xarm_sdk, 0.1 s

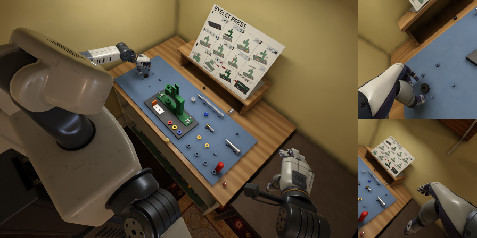R 419 -361 400, 32 12 -94, 88 32 35, 96, tips 15 -12 123, 21 106 124, 4 106 125, -13 107 122, -28 104 102. L 541 492 59, 0 0 -100, -100 1 0, 25, tips 15 -19 124, 15 -75 126, 6 -43 74, -10 -40 66, -22 -39 59. Base. Camera 71 -275 961, 38 36 -86, 74 -67 5
right.set_servo_cartesian([419.3, -361.1, 399.8, 159.8, -0.2, 110.2])
right.set_gripper_position(850)
right.move_thumb(15.0, -12.1, 123.0)
right.move_index(21.1, 105.7, 124.2)
right.move_middle(4.0, 106.4, 125.3)
right.move_ring(-12.5, 106.8, 121.6)
right.move_little(-28.1, 104.4, 102.2)
left.set_servo_cartesian([541.3, 492.3, 58.6, 179.9, -0.1, -90.6])
left.set_gripper_position(226)
left.move_thumb(15.2, -18.8, 124.3)
left.move_index(15.2, -75.2, 125.6)
left.move_middle(6.3, -43.5, 74.3)
left.move_ring(-10.0, -40.5, 65.8)
left.move_little(-21.7, -39.2, 59.0)
base.move(0.0, 0.0, 0.0)

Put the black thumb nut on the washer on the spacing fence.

right.move_thumb(14.9, -12.0, 123.1)
right.move_index(21.1, 105.6, 124.3)
right.move_middle(3.9, 106.3, 125.3)
right.move_ring(-12.6, 106.7, 121.6)
right.move_little(-28.1, 104.3, 102.2)
left.set_servo_cartesian([542.1, 490.5, 39.6, 179.8, -0.1, -90.6])
left.move_thumb(15.3, -18.7, 124.3)
left.move_index(15.2, -75.0, 125.6)
left.move_middle(6.3, -43.5, 73.9)
left.move_little(-21.4, -39.3, 59.1)
base.move(0.0, 0.1, 0.0)
